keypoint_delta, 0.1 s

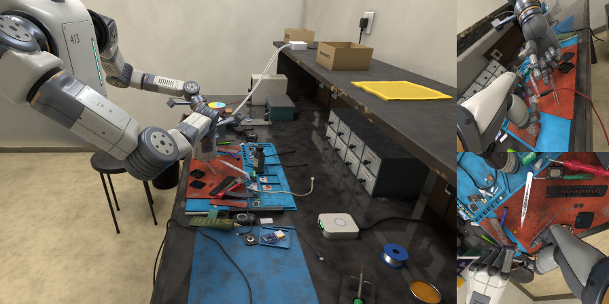R -79 431 864, -27 33 91, 17 94 -29, 14, tips 15 26 124, 15 67 125, 6 44 74, -10 40 66, -22 39 60. L -58 454 914, 14 97 -20, -61 24 76, 7, tips 17 -31 107, 18 -62 108, 6 -44 64, -10 -42 57, -22 -42 52. Camera 506, 0 46 89, 100 -1 0

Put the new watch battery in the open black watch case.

R500508507492504497493496500t501500501i500500500m500500500r500500500l500500501 L500500500504498495496502505t500498499i501505498m500500501r500500500l500500500
